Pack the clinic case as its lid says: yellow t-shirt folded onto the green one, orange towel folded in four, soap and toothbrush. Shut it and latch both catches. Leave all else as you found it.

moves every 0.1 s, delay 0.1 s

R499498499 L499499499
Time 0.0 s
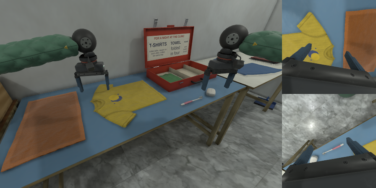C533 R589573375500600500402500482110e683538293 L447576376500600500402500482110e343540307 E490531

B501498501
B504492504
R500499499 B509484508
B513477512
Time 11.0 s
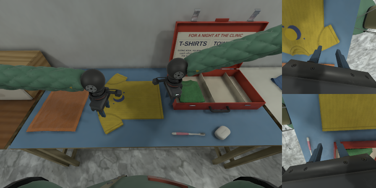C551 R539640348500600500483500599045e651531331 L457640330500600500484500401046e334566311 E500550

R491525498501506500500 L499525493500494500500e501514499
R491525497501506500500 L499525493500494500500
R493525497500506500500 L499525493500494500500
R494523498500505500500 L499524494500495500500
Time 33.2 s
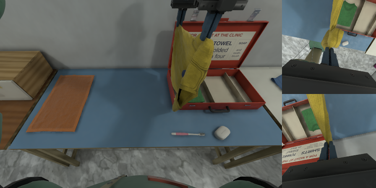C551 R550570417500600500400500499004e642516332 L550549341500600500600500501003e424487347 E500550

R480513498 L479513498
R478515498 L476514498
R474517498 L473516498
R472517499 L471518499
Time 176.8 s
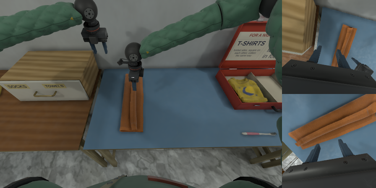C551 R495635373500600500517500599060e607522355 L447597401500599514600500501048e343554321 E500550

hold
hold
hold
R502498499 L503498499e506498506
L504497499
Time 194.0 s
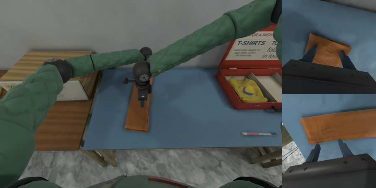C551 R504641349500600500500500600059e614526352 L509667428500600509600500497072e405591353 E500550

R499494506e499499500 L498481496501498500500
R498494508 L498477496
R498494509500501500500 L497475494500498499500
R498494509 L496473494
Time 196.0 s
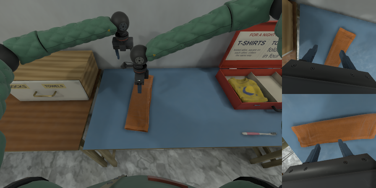C551 R500634369500600500504500600059e613523352 L474612412501599513600499500072e365565340 E500550

R499498506500501500500 L465474488501500501500
R500498506 L467476488
R500499504 L471479490
R500499503 L476482492
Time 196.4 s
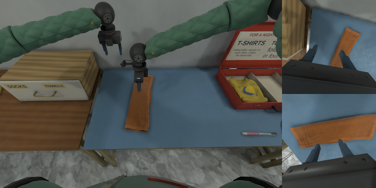C551 R500634372500600500505500600059e612523353 L459602407500599514600500500072e354561331 E500550

R500498502 L480486493
R501498502 L486490494
R501499501 L491493496
L497495497
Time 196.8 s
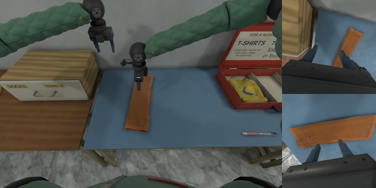C551 R500634373500600500505500600059e612524353 L452597405500599514600500500072e349559327 E500550

hold
L501498499
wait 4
L502498499
hold
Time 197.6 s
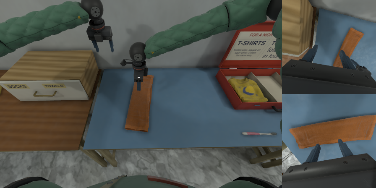C551 R500634373500600500505500600059e612524353 L452597405500599514600500500072e348559327 E500550

R502498499
hold
hold
R501502499
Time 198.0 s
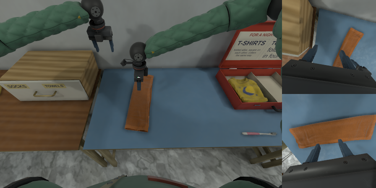C551 R500634373500600500505500600059e612523353 L452597405500599514600500500072e349559327 E500550

R501506500500501500503
R502510502500502500500 L501499499
R503514503500502500505
R503519504500503500500e493515506
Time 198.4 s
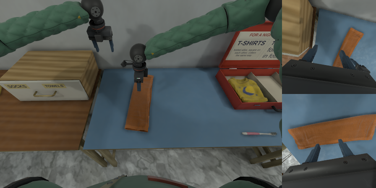C551 R500638374500600500507500600064e612527354 L452597405500599514600500500072e349559327 E500550

R503522504500503500500
R503524504500503500500
R503525504500503500500
R502523503
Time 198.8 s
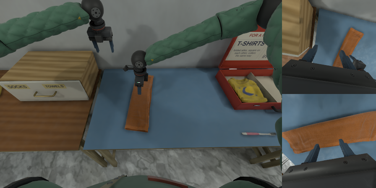C551 R501649376500600499511501599064e610533355 L452598405500599514600500500072e349559327 E500550

R502524501
R501522500501501500500e491517505
R500522499e491517505
R500519499e494518504
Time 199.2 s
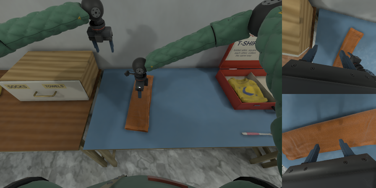C551 R502658377500600500513500599064e608538357 L452597405500599514600500500072e348559327 E500550

R501518499e496517503
R502514499e494515503
R501510499e494512503
R500506499
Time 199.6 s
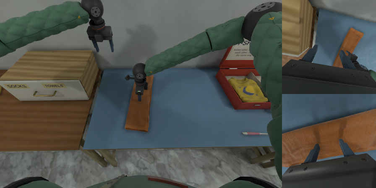C551 R502666377500600500513500599064e607543358 L452597405500599514600500500072e349559327 E500550

R501505498
R501502499
hold
hold
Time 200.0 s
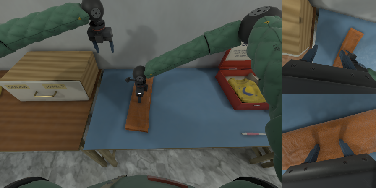C551 R502670377500600500513500599064e606545358 L452598405500599514600500500072e349559327 E500550

hold
R501500499
R501501499
R501502499
R501502499
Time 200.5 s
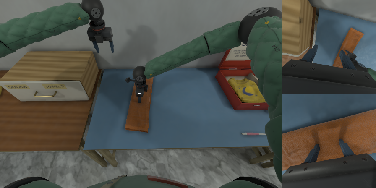C551 R502670377500600500513500599064e606546358 L452598405500599514600500500072e349559327 E500550

R501502499
R501502499
R501502499500500500497
hold
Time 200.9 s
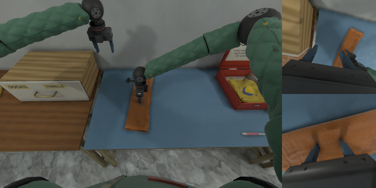C551 R502671377500600500513500599064e606546358 L452598405500599514600500500072e349559327 E500550

hold
R501502499500500500497
hold
hold
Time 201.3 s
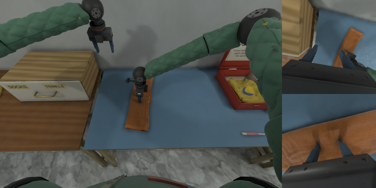C551 R502671378500600500513500599059e606546358 L452598405500599514600500500072e349559327 E500550

R501502498500500501497
hold
R501501499500500500497
hold
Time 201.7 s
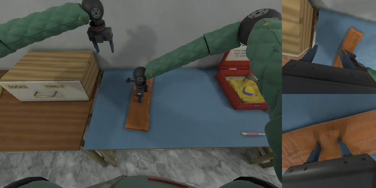C551 R501671377500600500513500599053e606547358 L452598405500599514600500500072e348559327 E500550

R501502499500500500497
hold
R501502498500500500497
hold
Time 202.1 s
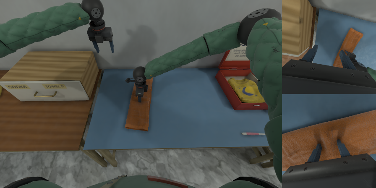C551 R501671378500600500513500599048e606547358 L452598405500599514600500500072e349559327 E500550

R501502499500500500497
hold
R501501499500500500497
hold
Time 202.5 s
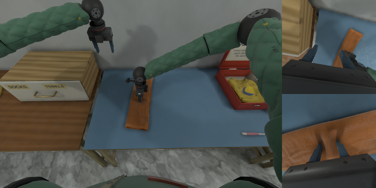C551 R501671378500600500513500599043e606547358 L452598405500599514600500500072e349559327 E500550

R501502498500500500497
hold
R501502499500500500497
hold
